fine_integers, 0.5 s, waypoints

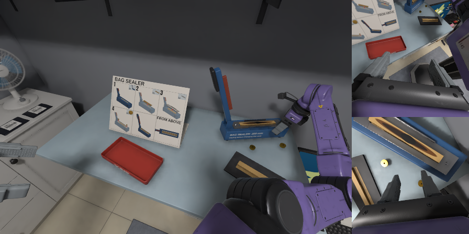R 123 -753 956, 23 0 -97, -1 -100 0, 50. L 448 48 1167, -22 -75 -62, -97 26 3, 94. Base. Camera 109 -59 1452, 54 -54 -65, -71 -71 0
12291,-75257,95587,-31169,183,-3667,5013,44836,4780,116731,14293,-18314,6587,9400,0,0,0

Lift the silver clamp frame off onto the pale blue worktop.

20800,-75565,94957,-26148,-10355,-7884,7013,44889,4697,116715,14297,-18315,6585,9400,0,-3,0
